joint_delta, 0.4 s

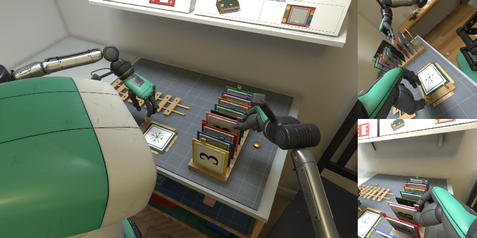R joints 81 34 -55 103 -99 61 -131, 531 55 164, -27 61 -74, 91 42 1, 0, tips 15 40 124, 17 55 125, 6 44 66, -10 41 59, -21 40 53. L joints 76 108 -60 121 128 -67 -58, 379 352 94, 1 2 -100, -40 91 2, 34, tips 15 -22 125, 24 -71 125, 7 -71 125, -10 -40 63, -22 -39 57. Torso joints 160. Base. Camera 142 -237 667, 38 59 -71, 81 -59 -6

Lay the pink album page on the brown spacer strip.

R520494509493513518505500t501511496i502489496m500500497r500501497l500501497 L480280559281405422525501t500500500i500500500m500500500r500500503l501500501 B500500500
